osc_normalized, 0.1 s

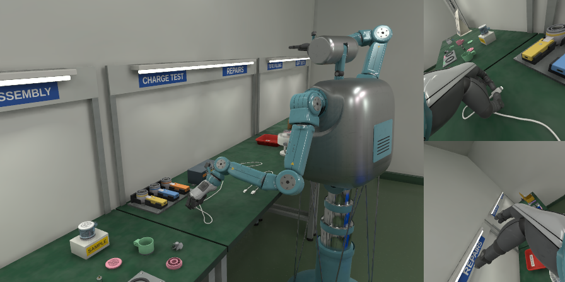R 465 -280 682, 99 15 4, 15 -99 0, 96, tips 15 -12 123, 21 106 124, 4 106 125. L 353 567 27, 33 3 -94, 9 -100 0, 2, tips 19 -33 107, 19 -56 108, 7 -45 63. Base. Camera -622 1307 656, 73 -63 -26, -66 -75 -2

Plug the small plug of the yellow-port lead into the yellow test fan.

[0.000, 0.000, 0.000, 0.000, 0.000, 0.000, -1.00, 0.000, 0.000, 0.000, 0.000, 0.000, 0.000, 0.000, 0.000, 0.000, -0.030, -0.023, -0.026, -0.006, -0.002, -0.050, 1.00, 0.000, 0.019, 0.006, 0.000, -0.012, 0.006, 0.000, 0.000, 0.000, 0.000, 0.000, 0.000]
